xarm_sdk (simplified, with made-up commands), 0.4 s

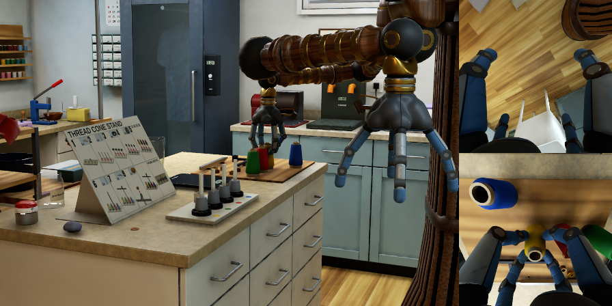R 564 -492 948, 0 0 -100, 84 54 0, 45, tips 0 -32 179, 33 0 179, 0 32 179, -33 0 179. L 150 746 1099, 0 0 -100, 0 -100 0, 195, tips 0 110 179, 110 0 179, 0 -110 179, -110 0 179. Base. Camera 248 2052 1376, 18 -97 -17, -98 -18 0
right.set_servo_cartesian([564.0, -491.6, 947.9, -179.9, 0.0, 122.8])
right.set_gripper_position(194)
right.move_thumb(0.0, -31.8, 178.8)
right.move_index(32.8, 0.4, 179.1)
right.move_middle(0.1, 32.4, 179.0)
right.move_ring(-32.6, 0.1, 179.0)
left.set_servo_cartesian([149.7, 746.3, 1098.6, -180.0, 0.1, 0.0])
left.set_gripper_position(850)
left.move_thumb(0.0, 109.7, 178.9)
left.move_index(109.8, 0.0, 178.8)
left.move_middle(0.0, -109.8, 178.8)
left.move_ring(-109.8, 0.0, 178.8)
base.move(0.0, 0.0, 0.0)

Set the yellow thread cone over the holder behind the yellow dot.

right.set_servo_cartesian([564.0, -491.5, 948.0, -179.9, 0.0, 122.8])
right.set_gripper_position(111)
right.move_thumb(0.0, -23.8, 176.5)
right.move_index(21.0, 0.4, 175.2)
right.move_middle(0.1, 21.1, 175.1)
right.move_ring(-21.5, 0.1, 175.1)
left.set_servo_cartesian([149.8, 746.2, 1098.7, -180.0, 0.1, 0.0])
base.move(0.0, -0.1, 0.0)
